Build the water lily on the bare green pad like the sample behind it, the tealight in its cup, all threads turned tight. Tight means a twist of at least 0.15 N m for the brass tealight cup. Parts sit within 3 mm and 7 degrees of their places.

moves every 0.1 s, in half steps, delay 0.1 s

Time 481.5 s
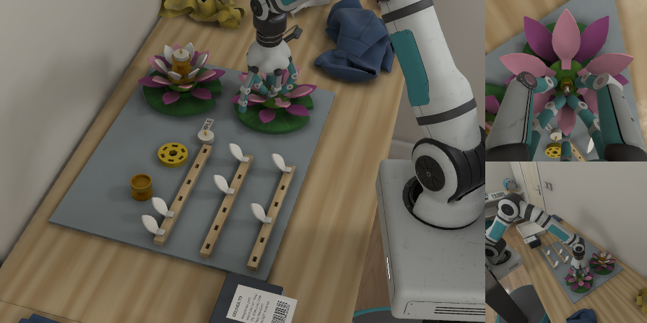C546 R525796596503600502486502401070t500463647i535489647m505507647r451568647l492497646e570671529

R502502498
hold
R502500498
Rm499499499
hold
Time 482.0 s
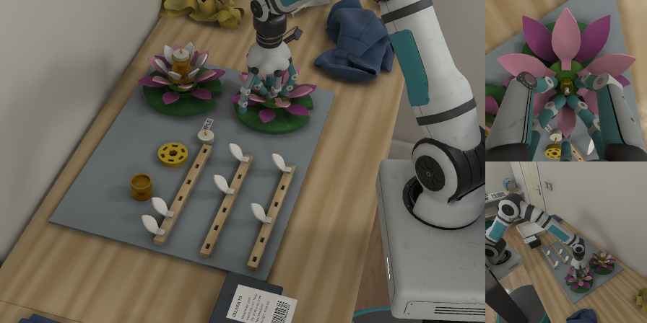C546 R525797596503600502486502401070t500463647i535489647m505507647r451568647l492497646e570671530

Rm499499499
hold
Rm500501500
R502496498t500499500i501500500m508511502r520473503l485495502
R502486498t500496500i504499500m519527501r525465500l463488498
R502472498t500493500i507498499m520528500r520473498l463488498
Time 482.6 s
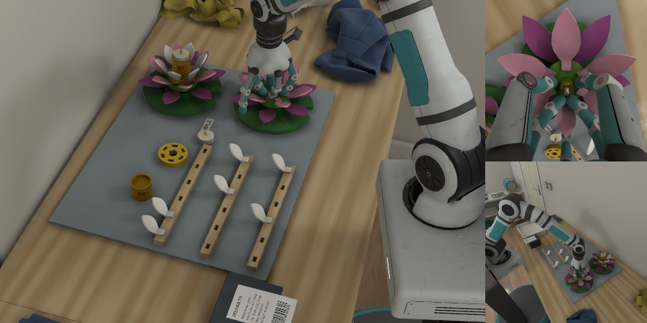C546 R525796596503600502486502401064t500463647i535489647m508511647r460556650l487496647e570671529

R498452496t500491500i509497499m517523499r509488496l474492499
R491440493i507498500r504495497
R472450476498496500500
R448466457498494500500l499500501
R422484439498494502500
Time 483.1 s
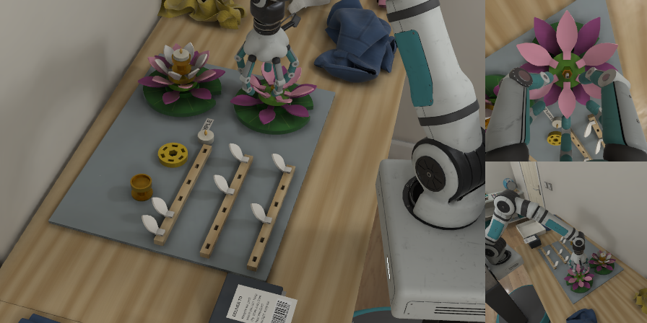C546 R521785592503600502488502401076t500453647i544486647m527537646r473537646l455486646e571667523

R407496426498492502500r499501501
R401500423498492502500l501500500
R400502421498492502500r499502501
R402516421498492502500
R403534423498492502500
